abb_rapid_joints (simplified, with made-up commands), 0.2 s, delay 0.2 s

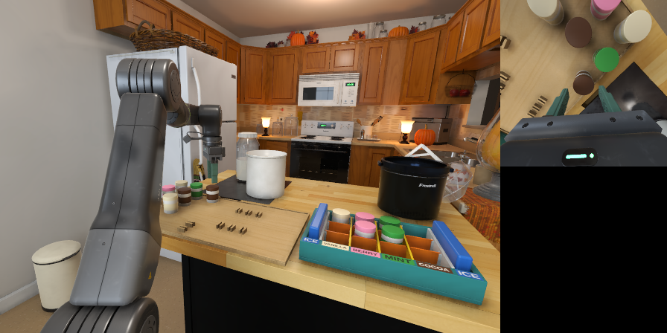R joints -55 40 52 0 88 69, 453 455 101, 0 0 -100, 24 97 0, 57. Torso joints 357. Base. Camera 66 -331 337, 56 80 -22, 82 -57 2
MoveAbsJ [-55.3,39.7,52.0,0.2,88.0,69.2], v10, fine, tool0;
g_MoveTo 57.4;
Set_torso [357.3];
Set_base [0.0,0.0,0.0];

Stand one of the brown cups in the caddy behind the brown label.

MoveAbsJ [-55.3,40.1,53.6,0.2,86.1,69.2], v40, fine, tool0;
Set_base [0.0,-0.1,0.0];
